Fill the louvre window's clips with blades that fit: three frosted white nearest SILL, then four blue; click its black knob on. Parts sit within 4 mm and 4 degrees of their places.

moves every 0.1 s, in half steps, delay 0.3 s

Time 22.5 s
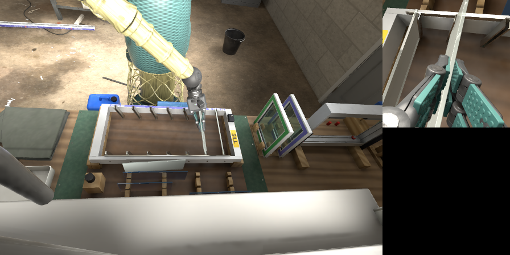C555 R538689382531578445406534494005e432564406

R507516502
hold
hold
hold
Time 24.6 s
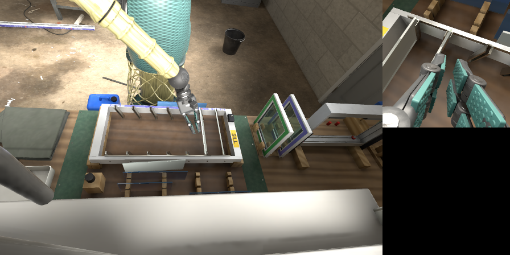C555 R526680373543576452411528464014e412554412

R463494465494464507500e497470527
R463496465494466507500
R461498466494466507500
R461498466494464507500
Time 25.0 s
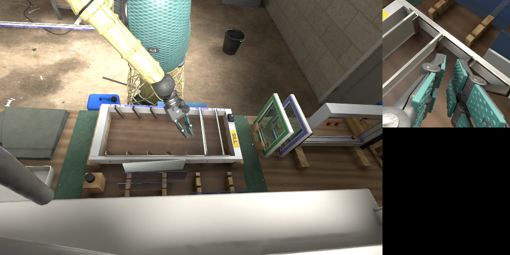C555 R518679365552576462423522440014e408549416

R461500466494464507500
R463500465494466507500
R463500465494466507500
R460502464494464507500
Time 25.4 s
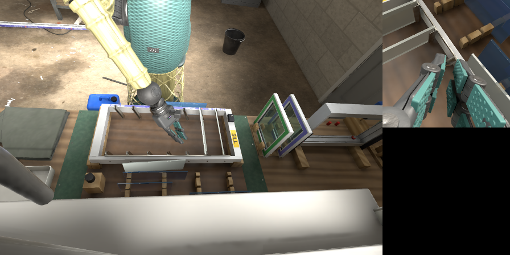C555 R509678358557577473442515420014e411545420

R460504464494464507500
R461504466494464507500
R463504465496466506500
R463504465494466507500
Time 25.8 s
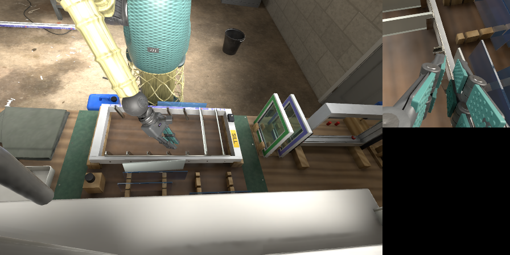C555 R501679350559579486465509407014e412546419

R461506466494464507500
R462508468494466507500
R467510470495470504500
R476514477497478503500
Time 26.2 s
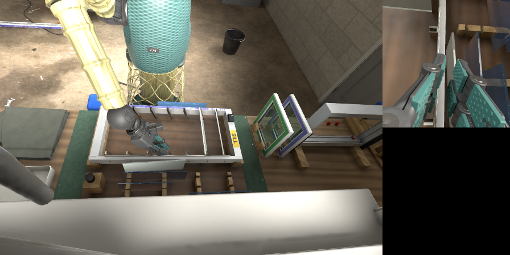C555 R492680342558582498491504400014e411550415

R487514488497488503500
R496510495
R500504500498498501500
hold
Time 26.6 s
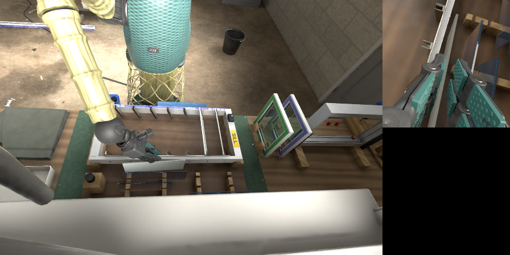C555 R486682336555583507511501401014e410555411

hold
R500502500
R500508500
R500516500
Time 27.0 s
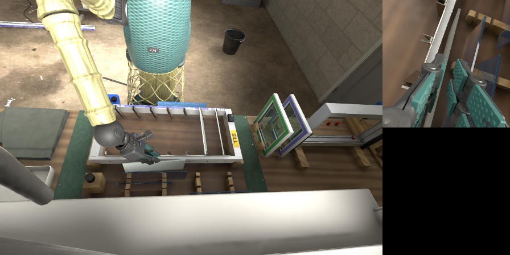C555 R485683336554584507513500401014e410555411

R500524500
R500530500
R500534500
R500536500
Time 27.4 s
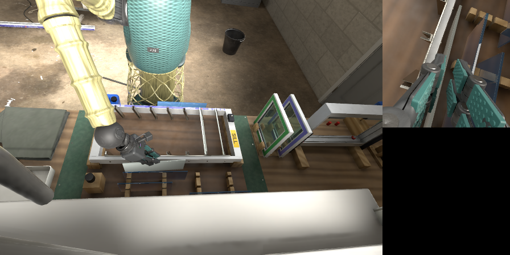C555 R485687336554584507513500401014e410557410

R500536500
R501530502
R501520502
R500508500
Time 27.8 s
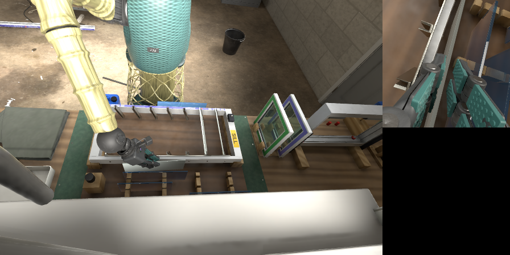C555 R485695336554584507513500401014e410562406

R500502500
R500500500498500501486
hold
R501500502500500500500
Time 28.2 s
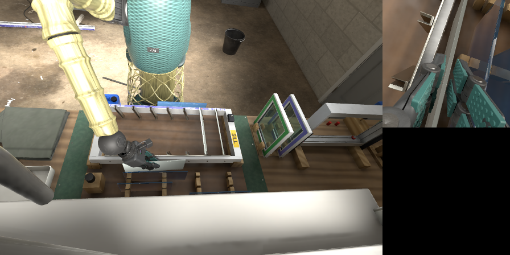C555 R485697336554584507513500401014e410564405

hold
hold
hold
hold
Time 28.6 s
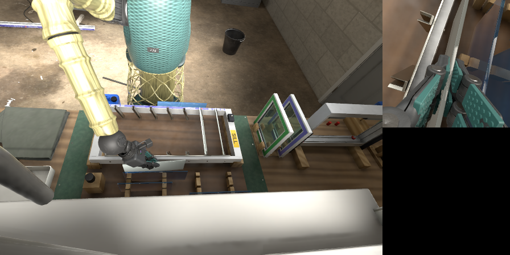C555 R485698336554584506513499401005e410564405

R500484500
R502464499
R502434499
R500410500
R498396501e495444543
R501398502
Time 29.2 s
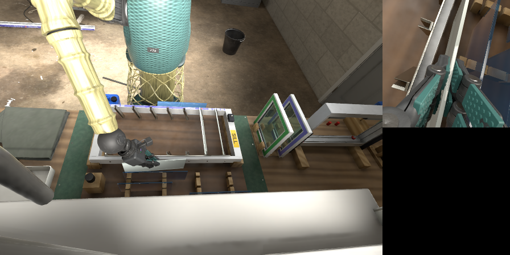C555 R485690336554584507513500401005e411559408

R503416507502506499500
R508436516504514499500
R514464525506524500500
R518486530507532502500
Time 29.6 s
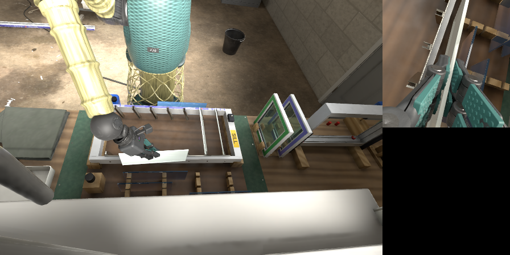C555 R485670337554584506511500401005e411547418

R519496533507534502500
R518496536508534499500
R516496537508536499500
R516498537508536499500
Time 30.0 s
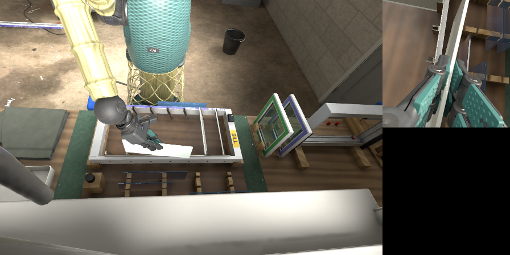C555 R489665343554584498489505401005e415539426

R519498538508534499500
R519498538507534497500
R518498536507536497500
R516498537507536497500
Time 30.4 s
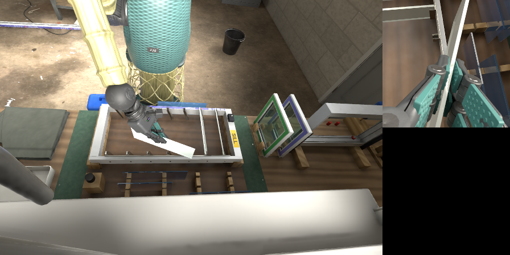C555 R493665351553584488462511408005e420533433

R518496536507534497500
R518498536507534497500
R516498537507536495500
R517498538506536493500
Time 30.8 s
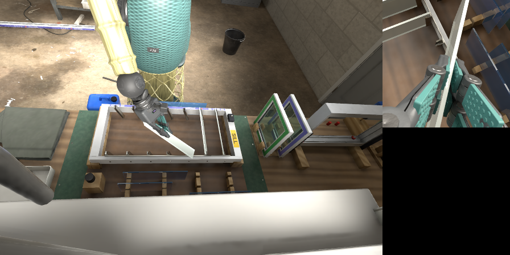C555 R497665359550584478439517423005e425528441

R517496538506534493500
R516498537506534493500
R519498538506536493500
R517498538506536493500
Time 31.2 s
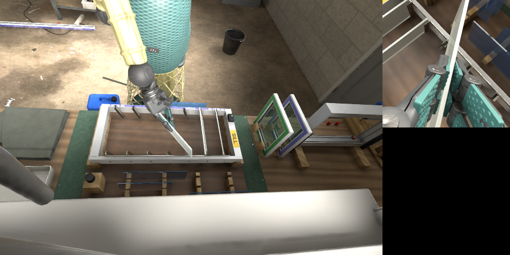C555 R500665367546583469421522443005e428524446

R515498539506534493500
R517498538503534492500e474502493
R518500536503534492500e466510479
R517504534503532492500e471514475
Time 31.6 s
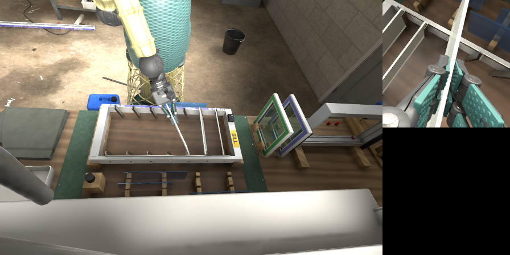C555 R504665375540583460410528468005e427523449

R519514527502524495500e479524463
R521526520501514497500e491530454
R516528509501506497500e495528459
R510522503
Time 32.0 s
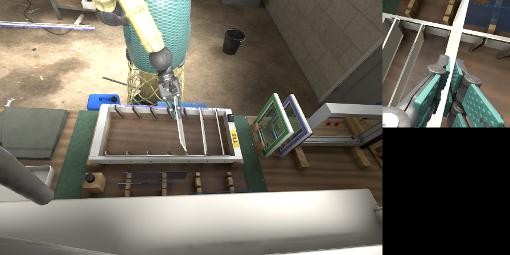C555 R508666382533582453406533491005e422526443

hold
hold
hold
hold
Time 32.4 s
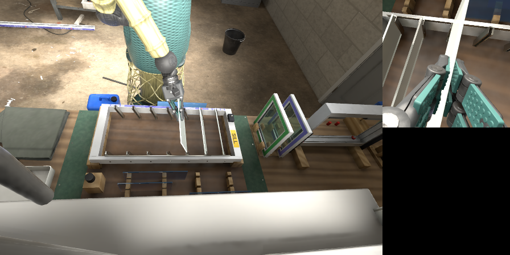C555 R510671383533582452406534493005e421530437

R503506501500502500500
R504512500501502502500
R506516500
R507514502
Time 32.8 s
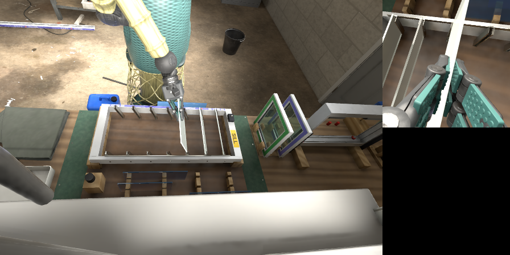C555 R510672383533582452406534494005e421530436

R506514498
R506514493
R509516496
R508518499
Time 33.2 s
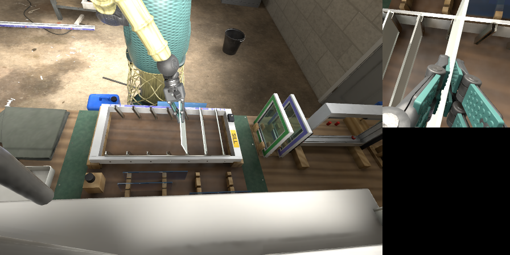C555 R512675383532582452406533494005e423533433

R511530502496502500500e505534462
R516544507491504499500e508548448
R520552507491504499500e513558444
R520554507495502498500e513558446
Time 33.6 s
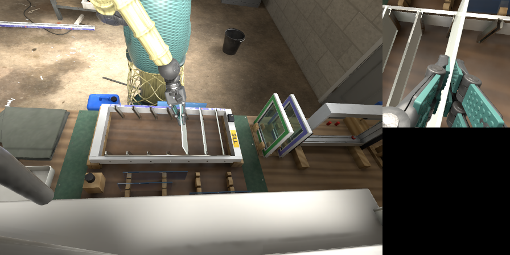C555 R514681383531582452406533494005e425538427

R517548506497500499500e503560445
R515540505e488562447
R510528503e490546463
R507516502
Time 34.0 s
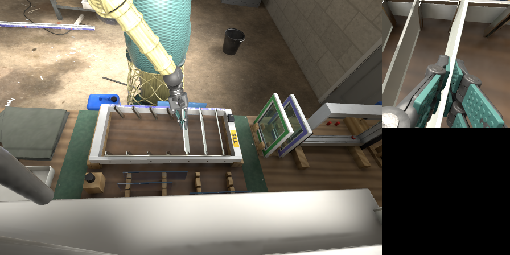C555 R518692385531579447406533494005e427551415

hold
hold
hold
R502504499500500500516
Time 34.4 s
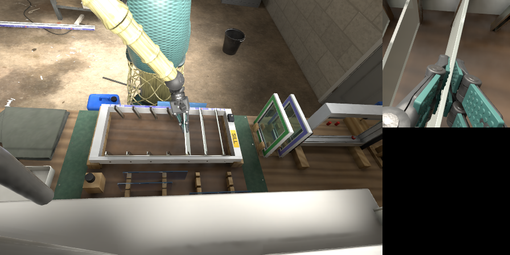C555 R519696385531579447406533494005e426557410

hold
hold
hold
R498498501
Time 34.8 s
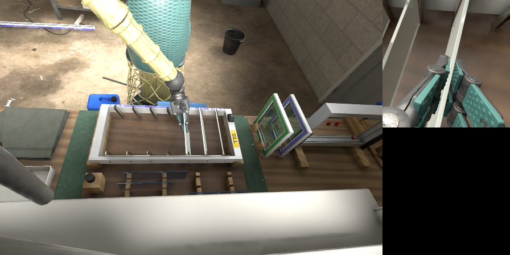C555 R520697385531579447406533494021e427557410

R494486502
R489470500
R482446498500498500500
R479434495500494500500e467440549
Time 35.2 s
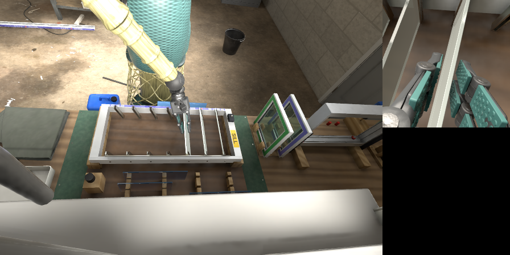C555 R519696385531579447406533494022e426557410

R487444488497484503500e473450542
R501464480495476504503e480470527
R511480474495470504500
R515488471493466505500
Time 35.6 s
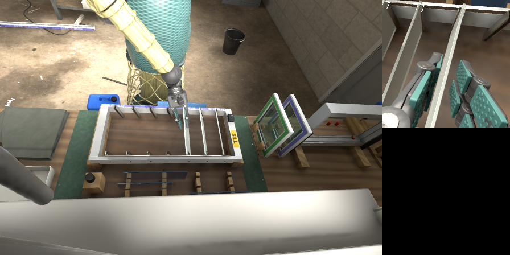C555 R516684383533579448406532488022e419546419

R518492469491464505500
R520494469493462505500
R521494464493464505500
R521494464493464505500
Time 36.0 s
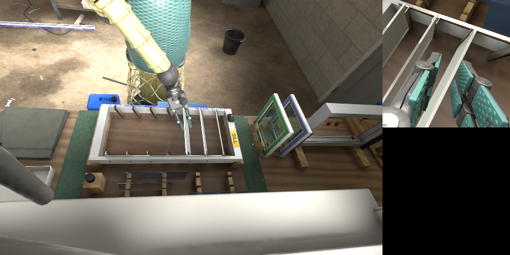C555 R519680377543578454411528464025e418544421

R522496464493464505500
R525496460491464505500
R525496454491464505500
R528498451493464505500
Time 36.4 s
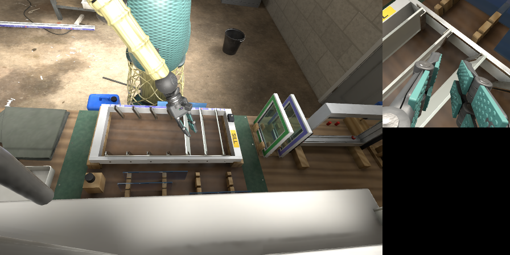C555 R523679369552577463424522439025e421544421

R531500447493464505500
R532500445493464505500
R535500440493464505500
R538500432493464505500e533542470
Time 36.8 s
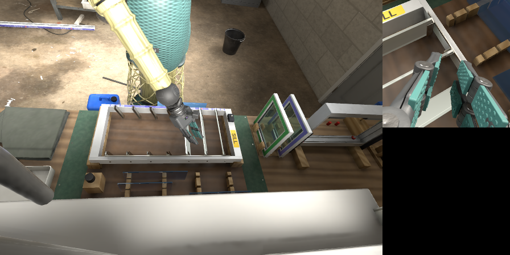C555 R530679358557578474443515419025e429546420

R542502426493464505500e536552465
R544504419491466504500e544558464
R549502417493468503500e548566462
R551502414493470503500
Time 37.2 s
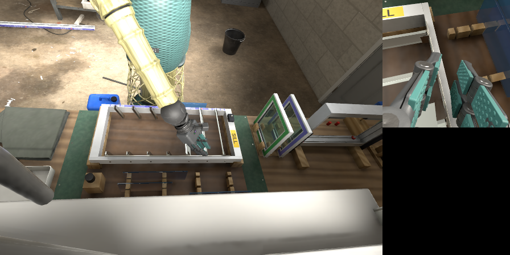C555 R538679344559580487467509406025e438555414

R551504410493472503500
R551504410493472503500
R548508417494476502500
R541512428494480502500
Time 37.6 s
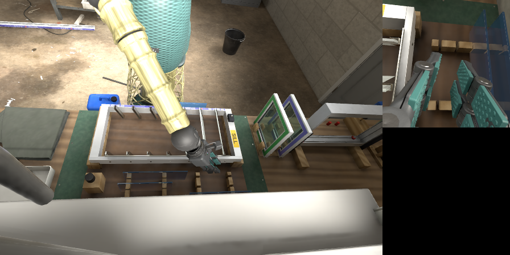C555 R549680325559581498491504400025e449571406

R527512453496488501500
R513512478497496499500
R504504494497500499500
hold
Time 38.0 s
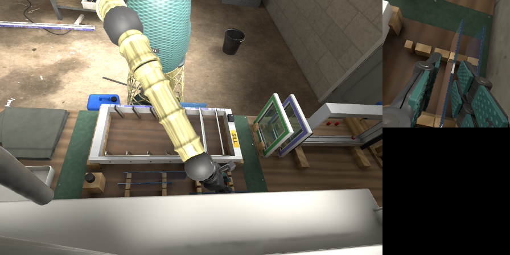C555 R557683310556582505507501400025e461593400

hold
hold
R500500500
R500502500
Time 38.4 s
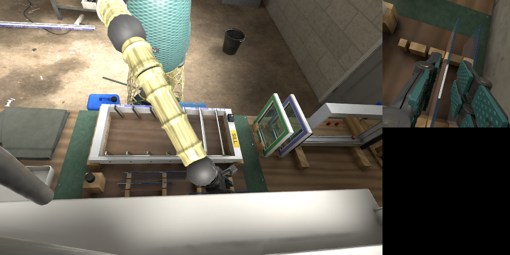C555 R558683309557582504507500400025e461594399

R499514498
R501528497
R501546497
R499556498
R498552501
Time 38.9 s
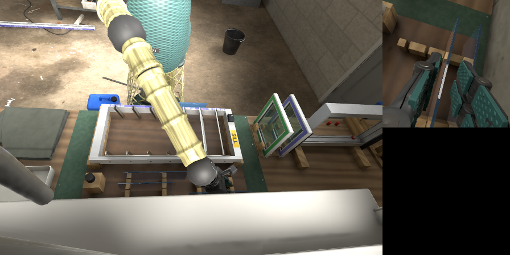C555 R558685308557582504507500400025e461596399

R500536500
R500518500
hold
hold
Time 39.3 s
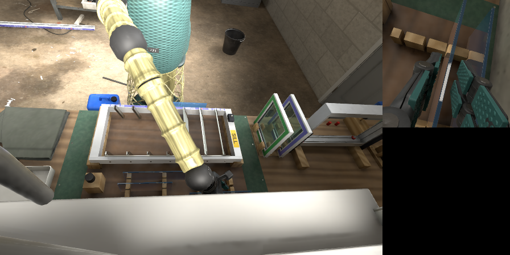C555 R558696308557582504507500400025e462603397

R501498502499500498475
hold
hold
hold
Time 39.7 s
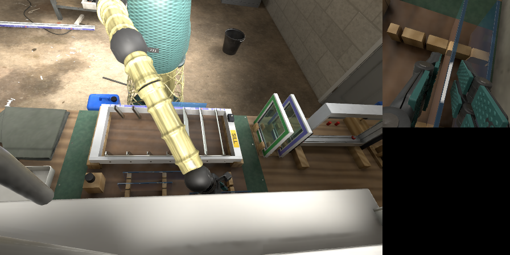C555 R558698308557582504507500400025e462603397

hold
hold
hold
hold
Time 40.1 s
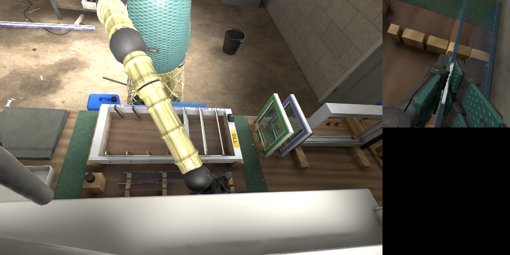C555 R558698308557582504507500400005e461603397

R500484500
R498464501
R498432501
R498408501
R498394501
R497394503501502502500
R487414516503510501500
